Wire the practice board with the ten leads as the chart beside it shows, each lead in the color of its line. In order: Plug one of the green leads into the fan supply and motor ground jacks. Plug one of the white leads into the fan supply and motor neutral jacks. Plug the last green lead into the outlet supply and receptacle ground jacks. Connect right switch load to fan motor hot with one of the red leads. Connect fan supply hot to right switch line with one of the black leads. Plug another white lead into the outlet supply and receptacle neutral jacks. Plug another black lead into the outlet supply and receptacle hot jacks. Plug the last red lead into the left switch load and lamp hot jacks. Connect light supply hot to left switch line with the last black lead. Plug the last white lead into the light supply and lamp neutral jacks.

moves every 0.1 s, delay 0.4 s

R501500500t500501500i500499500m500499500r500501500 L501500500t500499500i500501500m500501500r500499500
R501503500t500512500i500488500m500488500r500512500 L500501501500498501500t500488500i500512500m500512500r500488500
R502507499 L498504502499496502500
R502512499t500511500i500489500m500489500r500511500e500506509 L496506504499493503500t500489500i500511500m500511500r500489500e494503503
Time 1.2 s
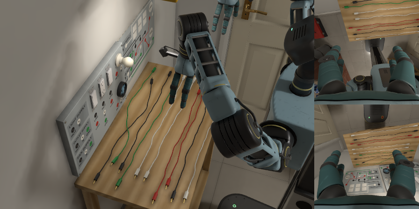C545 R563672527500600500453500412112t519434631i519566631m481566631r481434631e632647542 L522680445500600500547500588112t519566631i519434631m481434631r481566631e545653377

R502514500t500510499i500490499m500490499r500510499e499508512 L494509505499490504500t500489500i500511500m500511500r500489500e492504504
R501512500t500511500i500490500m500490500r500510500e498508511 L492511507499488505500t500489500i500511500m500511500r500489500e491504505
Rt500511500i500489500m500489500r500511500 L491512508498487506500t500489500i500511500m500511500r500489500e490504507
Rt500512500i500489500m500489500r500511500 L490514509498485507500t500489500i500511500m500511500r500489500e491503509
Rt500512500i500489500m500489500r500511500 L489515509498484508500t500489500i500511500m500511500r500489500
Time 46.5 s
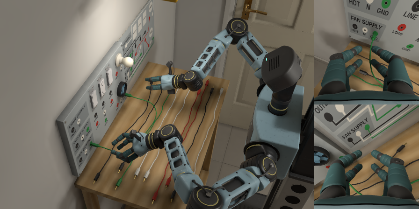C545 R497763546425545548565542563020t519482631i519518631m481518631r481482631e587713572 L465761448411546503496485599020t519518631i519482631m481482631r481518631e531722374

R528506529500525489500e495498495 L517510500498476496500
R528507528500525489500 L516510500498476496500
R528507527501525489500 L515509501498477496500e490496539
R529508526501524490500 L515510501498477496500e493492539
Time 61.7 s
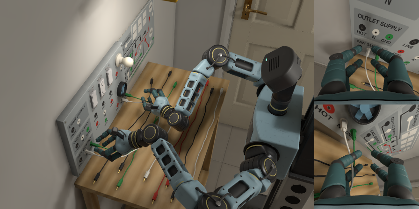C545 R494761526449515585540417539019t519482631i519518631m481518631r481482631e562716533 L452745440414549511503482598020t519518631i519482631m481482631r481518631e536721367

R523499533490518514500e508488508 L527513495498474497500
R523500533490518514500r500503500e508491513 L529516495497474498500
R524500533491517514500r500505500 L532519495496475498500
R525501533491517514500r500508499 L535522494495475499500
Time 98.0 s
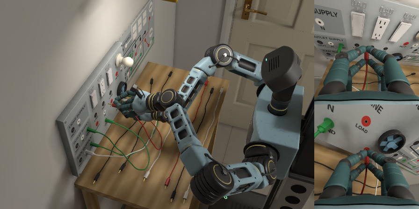C545 R472763506421531552528443577000t519495632i519507632m481508632r481490632e563713527 L467722471418543538534483592000t519505631i519493631m481491631r481510632e538705378

R494497502e497508503
R495497502e496509505
R495498503e496511507
R494499503
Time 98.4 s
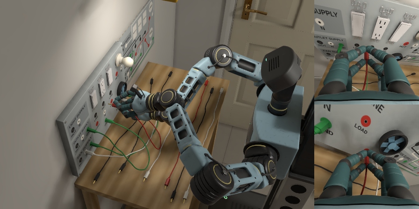C545 R470763507421531553528443577000t519495632i519507632m481508632r481490632e562713527 L467722471418543538534483592000t519505631i519493631m481491631r481510632e538705378

R494500504
hold
hold
hold
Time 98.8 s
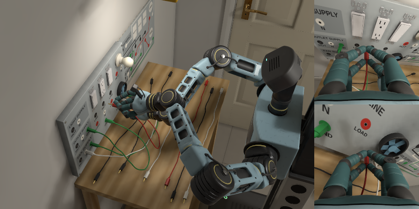C545 R468762507421531553528443577000t519495632i519507632m481508632r481490632e561716529 L467722471418542538534483592000t519505631i519493631m481491631r481510632e538705378

hold
hold
hold
hold
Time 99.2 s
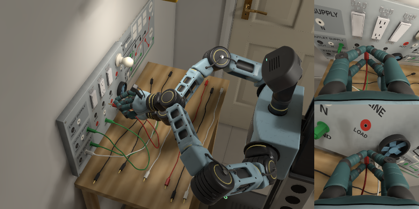C545 R467762508421531553528443577000t519495632i519507632m481508632r481490632e561717529 L467722471418542538534483592000t519505631i519493631m481491631r481510632e538705378

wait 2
R496500503
R493501503
R492501504
R491502505
R491502505
R492502506
R492502506
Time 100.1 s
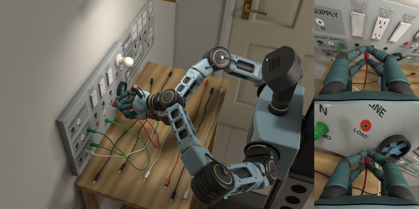C545 R466762508421531553528443577000t519495632i519507632m481508631r481490632e561717528 L468722471418542538534483592000t519505631i519493631m481491631r481510632e538705378

hold
hold
hold
R497500503
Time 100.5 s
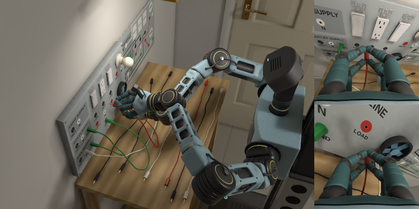C545 R465763508421532553528442577000t519495632i519507632m481508631r481491631e560718528 L468722470418542538534483592000t519505631i519493631m481491631r481510632e538705378

R501499502m500491497r500508497
R503498501t500502498i500495497m500495498r500505498
R504498500t500494499i500503498m500502499r500498499
R506498500t500490499i500509499m500507500r500494500
R509498499t500490500m500508500r500494500
R520496498r500494500 L503501503
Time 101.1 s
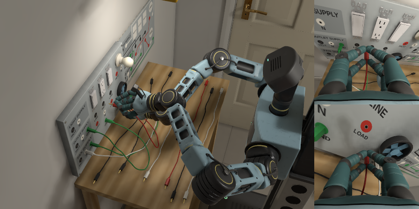C545 R465763508421532553528443577000t519495632i519507632m481509631r481491631e561718528 L467722471418543538534483592000t519505631i519493631m481491631r481510632e537705378

R531492500m500503500r500497500 L504504506499501499500
R540488511498505502500r500499500 L504508508498501498500e498495508
R543486524496510503500 L505509509497501497500
R541486537493516505500 L506509508497501497500
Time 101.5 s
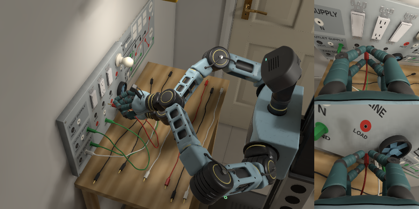C545 R468762508421531552528443577014t519485631i519515631m481515631r481485631e561716529 L467722471418543538534483592000t519505631i519493631m481491631r481510632e538705378

R536488545492520507500t500498500i500502500m500502500r500499500 L506509507497501497500
R531491549491522507500 L506509507
R526493551491523507500 L506508507
R522495551491524507500r500499500 L507508507499500499500
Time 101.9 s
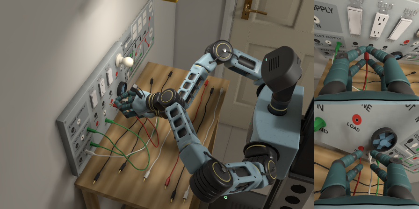C545 R478759512423531556533445577016t519484631i519516631m481516631r481483631e565710536 L468725473419545538535484592000t519505631i519493631m481491631r481510632e537704380

R519498551491524508500 L507508507
R517500549491524508500 L507509508
R514502548491524508500 L506509509
R512504546491523507500 L506509510
